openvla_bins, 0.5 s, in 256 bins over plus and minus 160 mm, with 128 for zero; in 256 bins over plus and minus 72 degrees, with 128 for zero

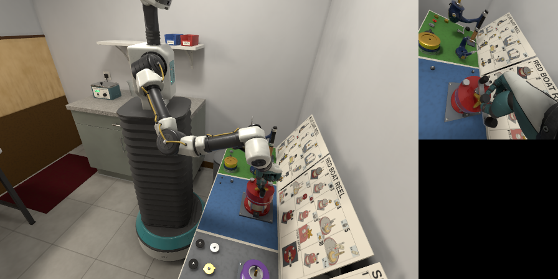R 211 172 782, -3 87 50, 74 -32 59, 10, tips 14 29 125, 15 65 126, 7 43 74, -10 40 66, -21 39 60. Base. Camera 712, 2 -86 -51

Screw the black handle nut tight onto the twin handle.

127 128 128 126 208 174 0 128 138 125 130 118 125 128 128 124 128 128 124 129 129 125 128 128 128
